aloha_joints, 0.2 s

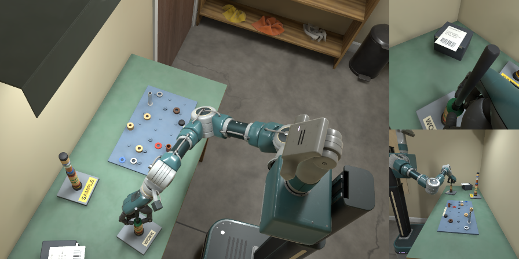R joints 60 21 -65 108 51 -76 65, 484 132 124, -24 33 -91, 93 34 -13, 14, tips 17 27 106, 17 67 108, 7 44 66, -10 42 58, -21 40 53. Torso joints 646. Camera 335 460 1332, 3 -52 -85, -97 -22 10
[1.049, 0.369, -1.137, 1.880, 0.896, -1.326, 1.132, 0.14, 0.017, 0.027, 0.106, 0.017, 0.067, 0.108, 0.007, 0.044, 0.066, -0.010, 0.042, 0.058, -0.021, 0.040, 0.053, 0.646]

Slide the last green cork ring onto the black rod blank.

[1.017, 0.377, -1.162, 1.867, 0.863, -1.285, 1.126, 0.00, 0.017, 0.030, 0.105, 0.017, 0.064, 0.106, 0.007, 0.044, 0.066, -0.010, 0.042, 0.058, -0.021, 0.040, 0.053, 0.645]
